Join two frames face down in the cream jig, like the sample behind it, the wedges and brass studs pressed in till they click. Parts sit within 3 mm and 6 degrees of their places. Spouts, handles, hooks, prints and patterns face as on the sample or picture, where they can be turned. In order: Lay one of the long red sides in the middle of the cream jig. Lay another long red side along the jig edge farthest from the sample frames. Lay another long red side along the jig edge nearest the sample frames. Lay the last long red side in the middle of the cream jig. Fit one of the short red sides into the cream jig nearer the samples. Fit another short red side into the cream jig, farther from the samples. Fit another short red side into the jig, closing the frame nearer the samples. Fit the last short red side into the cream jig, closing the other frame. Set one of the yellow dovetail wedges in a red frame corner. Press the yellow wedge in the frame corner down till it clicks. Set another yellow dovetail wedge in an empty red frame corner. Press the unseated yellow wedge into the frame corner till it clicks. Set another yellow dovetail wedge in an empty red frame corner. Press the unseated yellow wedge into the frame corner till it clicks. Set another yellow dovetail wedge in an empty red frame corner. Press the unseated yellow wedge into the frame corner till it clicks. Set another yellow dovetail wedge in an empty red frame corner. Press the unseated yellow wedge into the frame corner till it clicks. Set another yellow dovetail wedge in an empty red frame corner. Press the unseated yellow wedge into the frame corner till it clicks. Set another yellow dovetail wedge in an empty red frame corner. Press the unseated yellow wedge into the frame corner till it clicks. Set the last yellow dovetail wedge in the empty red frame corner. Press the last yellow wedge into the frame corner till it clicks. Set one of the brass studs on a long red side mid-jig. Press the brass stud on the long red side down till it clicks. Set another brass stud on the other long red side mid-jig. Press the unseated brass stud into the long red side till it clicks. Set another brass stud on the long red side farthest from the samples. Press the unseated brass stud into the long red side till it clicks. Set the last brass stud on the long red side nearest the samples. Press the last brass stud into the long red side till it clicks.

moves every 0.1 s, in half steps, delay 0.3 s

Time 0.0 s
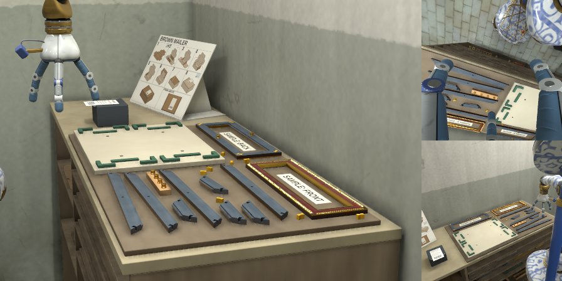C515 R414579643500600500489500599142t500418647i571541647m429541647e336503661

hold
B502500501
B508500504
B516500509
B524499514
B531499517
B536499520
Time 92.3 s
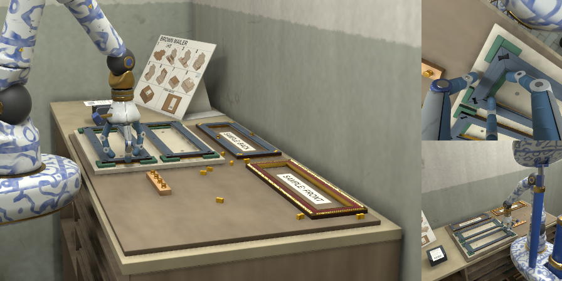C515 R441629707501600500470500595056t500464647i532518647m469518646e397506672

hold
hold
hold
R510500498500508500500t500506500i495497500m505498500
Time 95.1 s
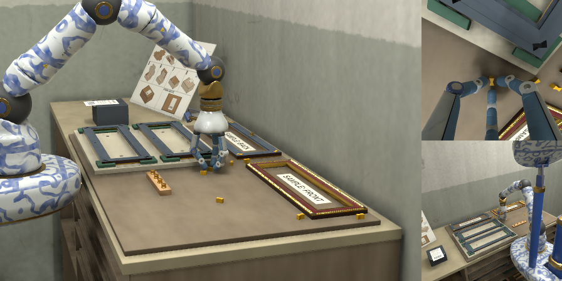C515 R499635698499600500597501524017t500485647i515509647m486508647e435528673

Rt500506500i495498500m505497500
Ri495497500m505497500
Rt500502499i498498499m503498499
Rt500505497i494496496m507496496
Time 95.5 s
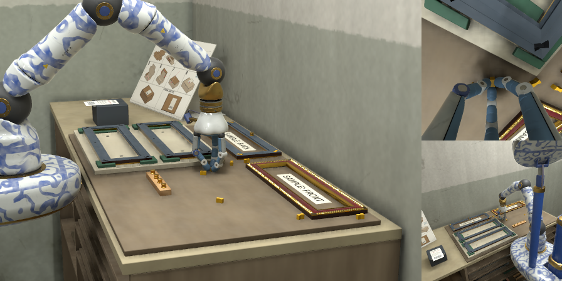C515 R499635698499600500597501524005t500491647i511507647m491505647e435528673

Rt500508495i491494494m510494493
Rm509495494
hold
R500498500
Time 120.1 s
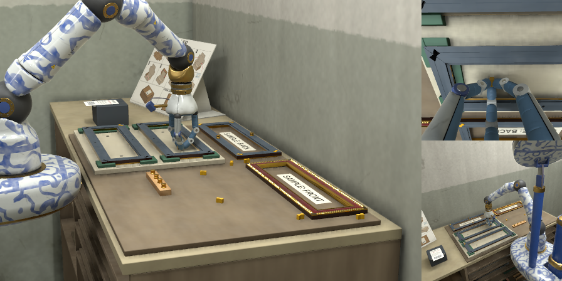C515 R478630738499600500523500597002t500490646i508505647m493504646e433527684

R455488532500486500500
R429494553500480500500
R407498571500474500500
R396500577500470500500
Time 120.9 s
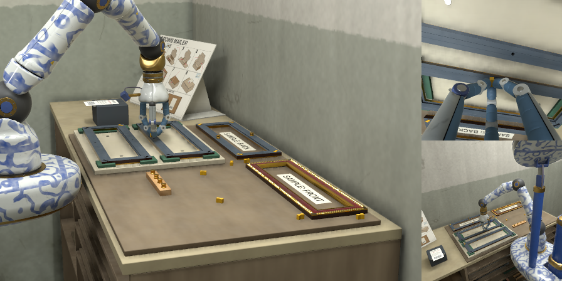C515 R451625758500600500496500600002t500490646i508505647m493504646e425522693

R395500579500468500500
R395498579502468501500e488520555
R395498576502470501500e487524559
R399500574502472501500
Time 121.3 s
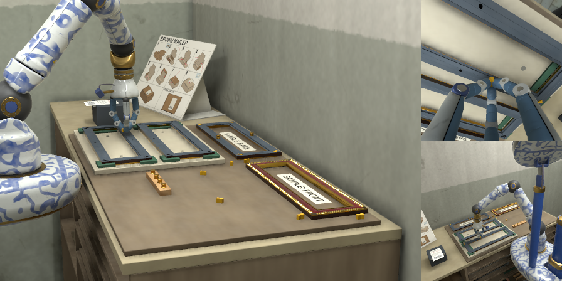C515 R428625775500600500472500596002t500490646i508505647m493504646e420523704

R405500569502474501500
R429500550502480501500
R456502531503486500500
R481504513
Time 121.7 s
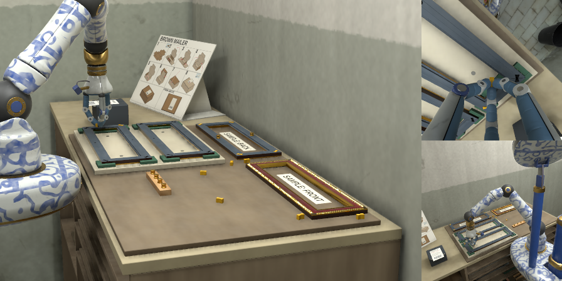C515 R406625791500600500452500588002t500490646i508505647m493504646e416529718

R496504505500498500500
hold
R500502500
hold
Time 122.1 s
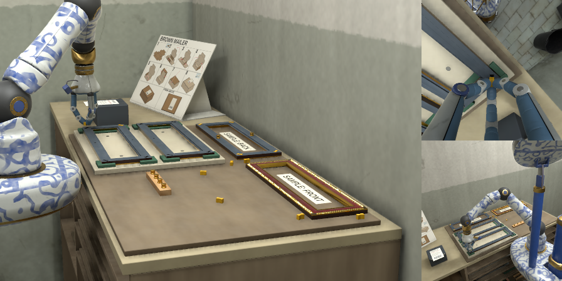C515 R401626796500600500447500585002t500490646i508505647m493504646e415530722

hold
R501504498
R500508497499498502500
R500508497
R501504498
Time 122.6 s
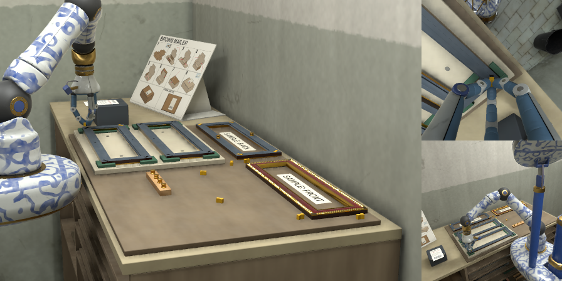C515 R401627796500600500447500585002t500490646i508505647m493504646e415531722

R500502500i493493495m507496496
R497502503
R500502503
R503500500
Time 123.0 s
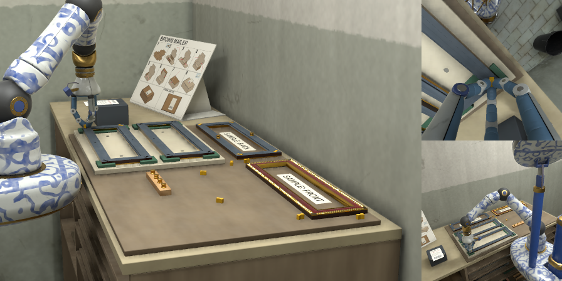C515 R401628795499600500446500584002t500490646i508505647m493504646e415531723

R503502500
R500502500
hold
hold
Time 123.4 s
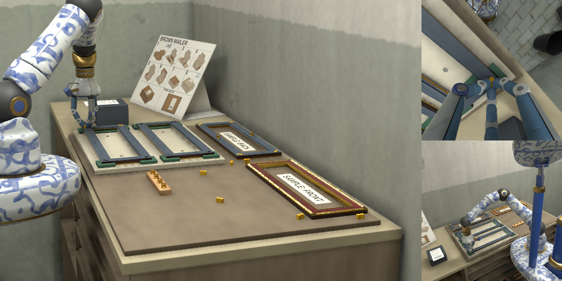C515 R401628796499600500446500584002t500490647i509504647m493504646e415532723

Rt500504498i496497498m503498498
Rt500499500i499500500m501500500
Ri501500500m499500500
Rt500498500i502501500m499501500
Rt500498500i502501500m498501500
Rt500498500i502501500m498501500
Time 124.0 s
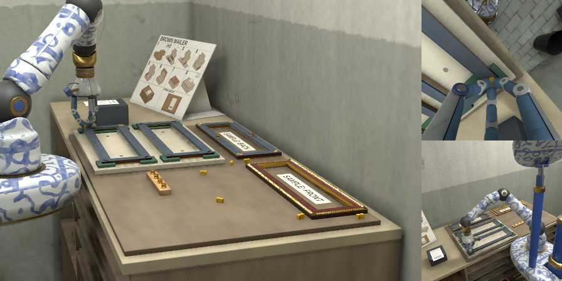C515 R401628796499600500446500584004t500489647i509505647m492504647e415532723

R498500499t500498500i502501500m498501500
Rt500498500i502501500
Ri502501500
Ri501500500
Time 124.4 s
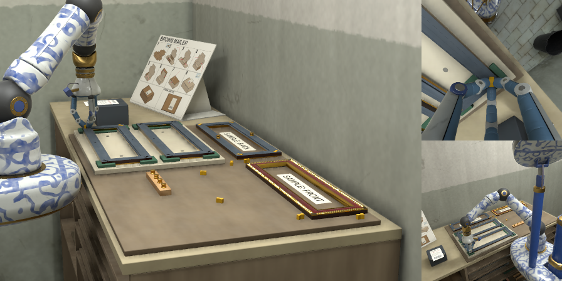C515 R401628796499600500446500584007t500488646i510506646m490505646e415532723

hold
hold
hold
R495494493t500503500i497499500m503499500
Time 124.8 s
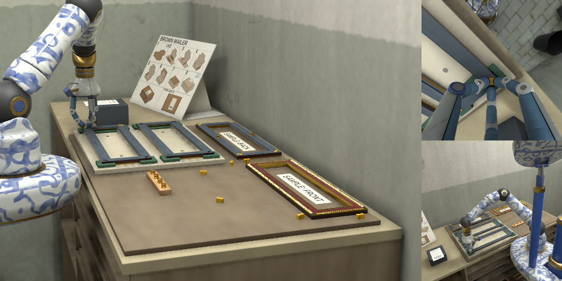C515 R400628796499600500446500584010t500486646i512507646m489506646e415532723

R491490489t500504500i496498500m504498500
R492494491t500504500i496498500m504498500
R497502497t500504500i496498500m504498500
R500510500t500504500i496498500m504498500
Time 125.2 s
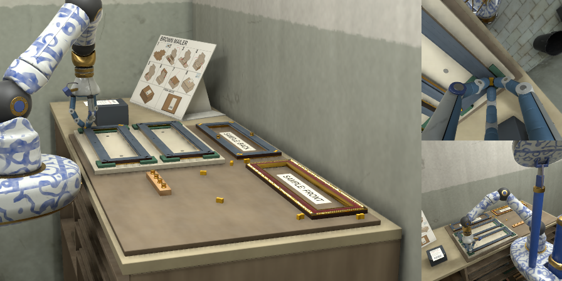C515 R399627794499600500446500584006t500488646i510506647m491505647e415530722

R500518500t500505500i495498500
R500528497t500501499i498499499m502499499
R500534497t500506497i492496495m507496496
R500536497t500510494i487493492m512494493
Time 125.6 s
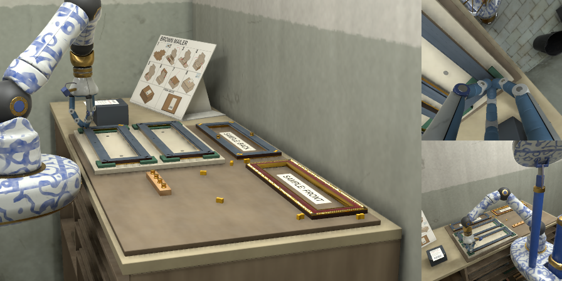C515 R399628794499600500446499584000t500492647i508504648m494503646e414530722

Rt500512494i485492491m515492492
hold
hold
R500514500t500510495i488493492m511494494
R500496500t500503498i496498496m503499498
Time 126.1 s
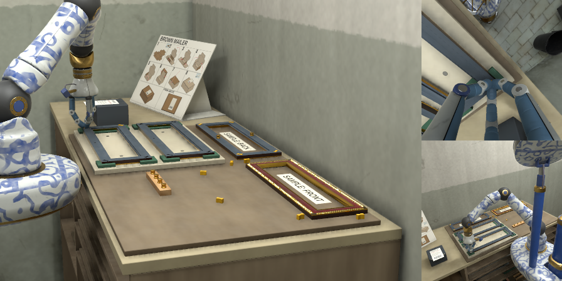C515 R399629794500600501446499584000t500492646i506504646m495502645e414531723

R501486498t500494500i504503500m494504501
R505480494t500492500i507505500m491506501
R524486484500504500500
R547494472500508500500i505503501
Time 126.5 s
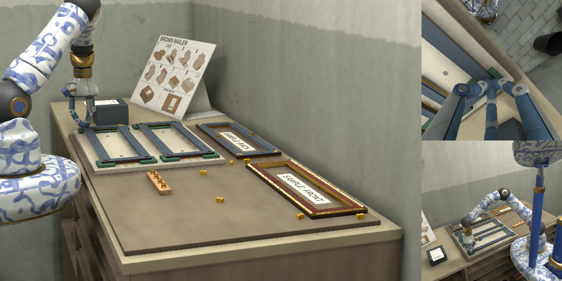C515 R399627794499600500446500584001t500491646i508504646m494503645e414530722

R574498458500512500500e529488456
R595498446500514500500
R605500437500516500500
R606500435500518500500
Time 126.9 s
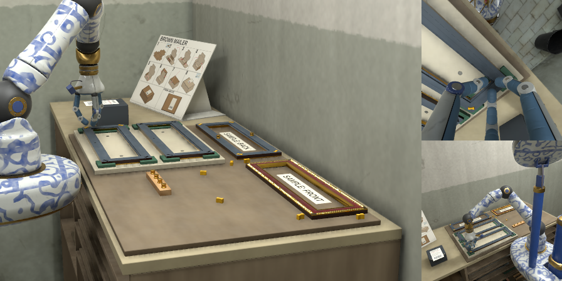C515 R409625788499600500451500587016t500484646i514508646m486508646e417527715

R608500436498518499500
R608500436498516499500
R607500438498516499500
R606500435498518499500
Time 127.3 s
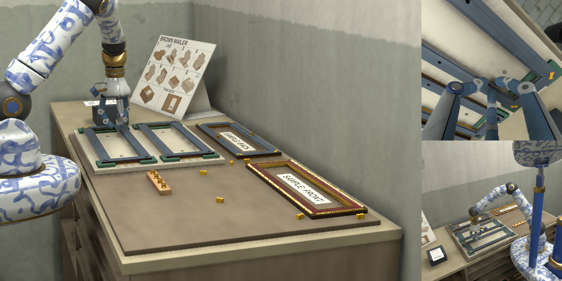C515 R432625774499600500462499593016t500484646i514508647m486508646e424525703

R609500435500518500500e530510455
R608500436500516500500e532516459
R608500436498516499500e530518465
R605500437498518499500
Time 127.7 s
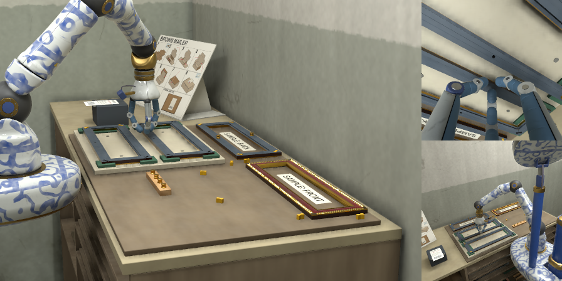C515 R456625760499600500475499597016t500484646i514508647m486508646e429526693

R608500436500518497500
R608500436500518497500
R607500438500516500500
R606500435500516500500
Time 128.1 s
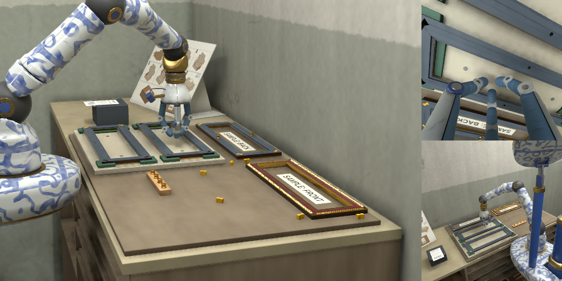C515 R479625746499600500487500599016t500484646i514508647m486508646e436530686

R606500435500518497500
R605500437500518497500
R601502441498516499500
R595504446498514499500
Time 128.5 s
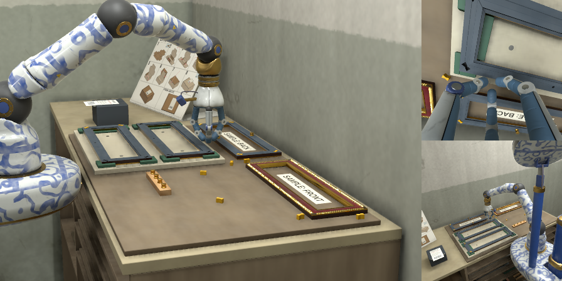C515 R503625732499600501500499600016t500484646i514508647m486508646e444539682

R570514460500512497500
R543522476500508497500
R521524491
R506522500
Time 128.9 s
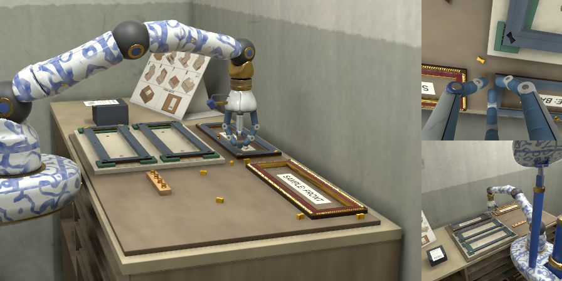C515 R522627721499600500511500599016t500484646i514508647m486508646e451553683

R500512500
hold
hold
hold
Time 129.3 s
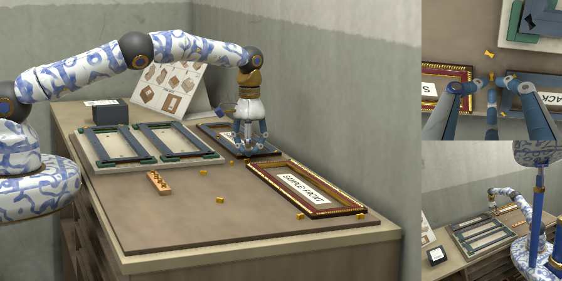C515 R525631719500600500512500599016t500484646i514508647m486508646e453556684

R500510500
R500522503
R502522501
R500516500
hold
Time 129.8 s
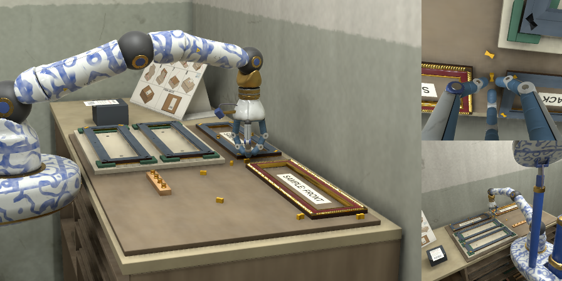C515 R525633719500600500512500599016t500484646i514508647m486508646e453557684

hold
hold
Rt500504500i496498500m503498500
hold
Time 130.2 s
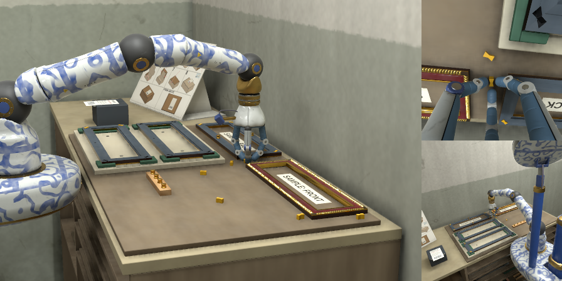C515 R525636719500600500512500599016t500484646i514508647m486508646e453558684

Rt500504500i495497500m504498500
Rt500504500i495497500m504498500
Rt500504500i495497500m504498500
Rt500499500i499500499m504497500
Ri500500499m504497500
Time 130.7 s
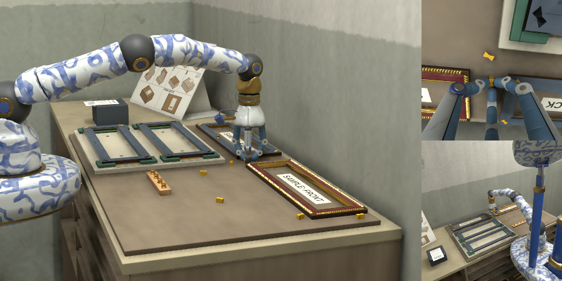C515 R525636719500600500512500599008t500488646i510506647m489507646e453558684

Rt500503499i496497498m502499499
Rt500507498i491495496m505497496
hold
hold
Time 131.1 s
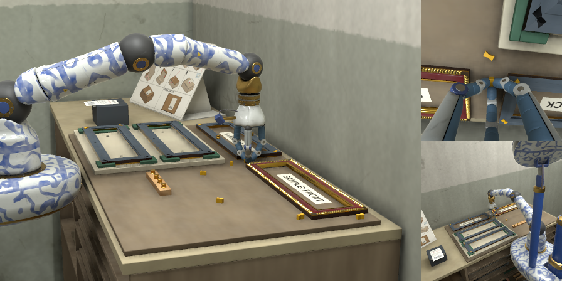C515 R525635719500600500512500599005t500488647i509506647m493504647e453558684

Rm505497497
Ri493494496
hold
hold
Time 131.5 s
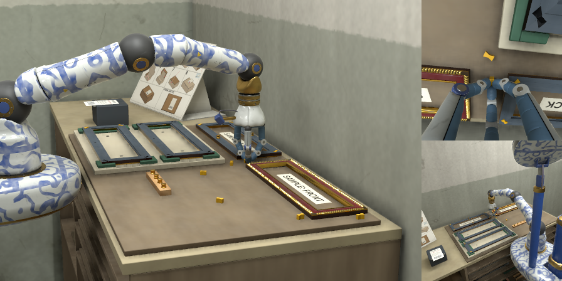C515 R525636719500600500512500599002t500490647i507506647m493504646e453558684

R500490500
R500478500
R497464500
R493458505502504501500
R480464520502518501500
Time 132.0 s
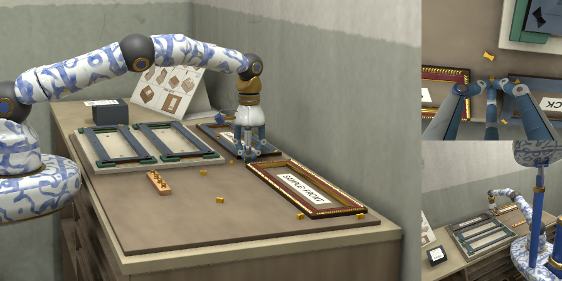C515 R525634719500600500512500599002t500490647i507505647m493504646e453557684

R462474539499532502500e485468506
R440486562499550502500
R422496581500564500500t500507496m506498497
R413500589500572500500i492494495m507498497
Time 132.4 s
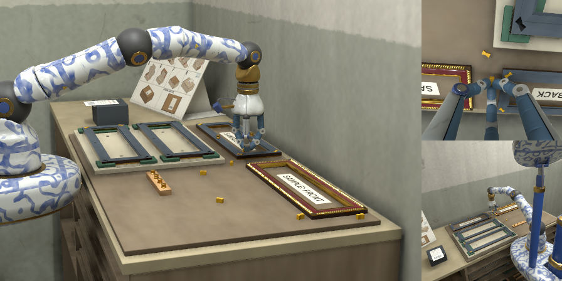C515 R522627723500600501521500598002t500489647i507505647m493504646e450551685

R411500590500574500500i491493494m507497496
R413500591502574501500
R411498590502574501500
R411498590502576501500
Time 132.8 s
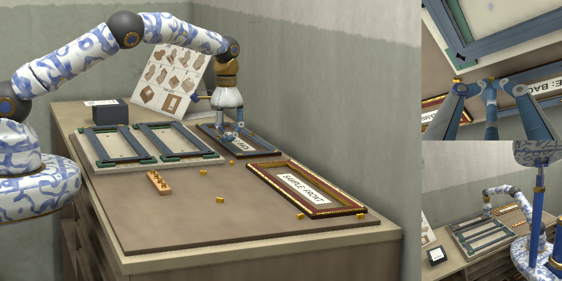C515 R505626740500600500565500576002t500490646i507506647m493504646e443540692

R411498590499576502500
R414500590499574502500
R413500591500574500500e462496554
R410500592502576501500
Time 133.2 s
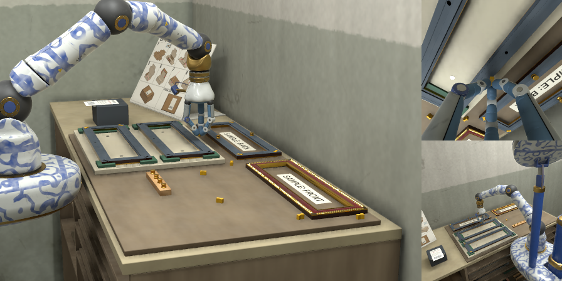C515 R486625760500600500595500530002t500490646i507506647m493504646e434535705

R411500590502574501500
R411500590500574500500t499507496m506498497
R413498589500574500500
R417498587500572500500
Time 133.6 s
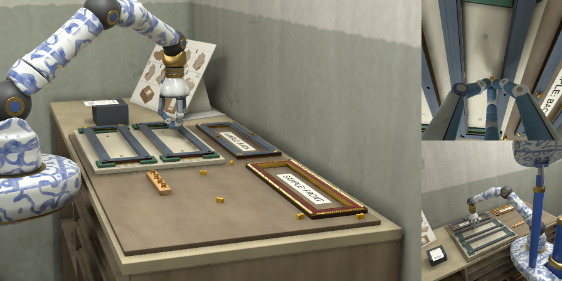C515 R467626780499600499597501474002t500490646i507506647m493504646e425535718

R423500579500566500500
R443502559501550498500
R462502536501532498500
R482504516502514501500
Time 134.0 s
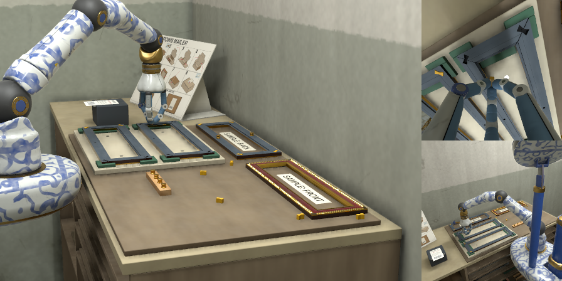C515 R448625799499600499570500428002t500490646i507506647m493504646e414539731

R496504505502504501500
hold
hold
hold
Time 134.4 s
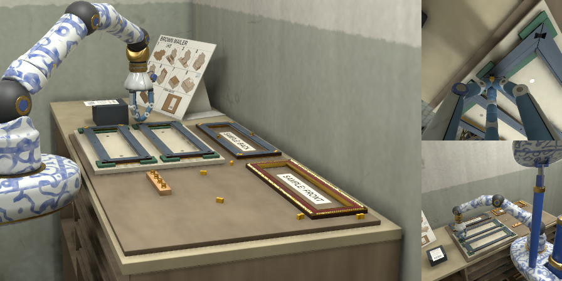C515 R441626806499600499553500415002t500490646i507506647m493504646e411541734

R502504501501492498500
R500508503501484498500
R499508502
R500506500500496500500
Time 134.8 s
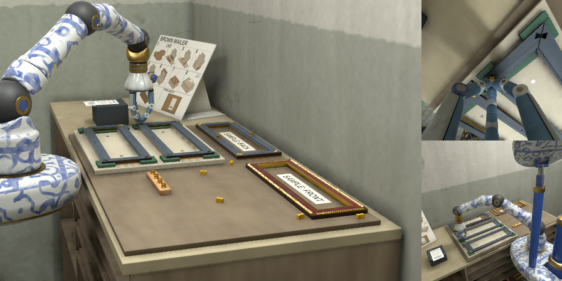C515 R441627806499600500554500416002t500490646i507506647m493504646e411541734

R501502498
R504502495
R500502497
R496500499
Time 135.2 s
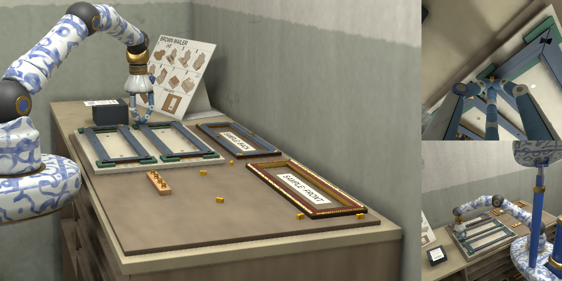C515 R441628807499600500560500420002t500490646i507506647m493504646e412541734

R497500500
R501502498
hold
hold
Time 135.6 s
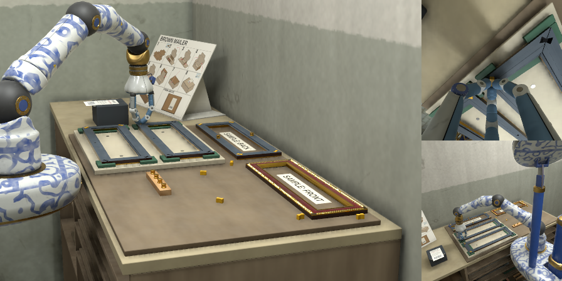C515 R441628806499600500560500420002t500490646i507506647m493504646e412541734

hold
Rt499504499i495496498m503499499
R500500500t500501500i499500500m501500500
Rt500499500i501501500m499501500
